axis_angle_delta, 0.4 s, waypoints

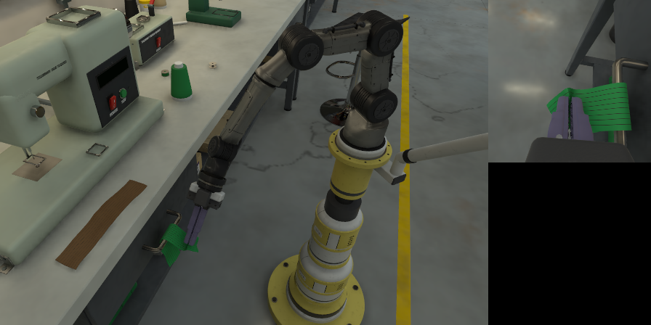R 528 32 47, 53 34 -78, 70 -70 16, 2. Camera 658 571 771, -34 -67 -65, -90 43 2

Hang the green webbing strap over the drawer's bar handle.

position: 0.3 -0.4 -2.2; rotation: -0.28 -0.86 -0.44 0.3; gripper: 0.2
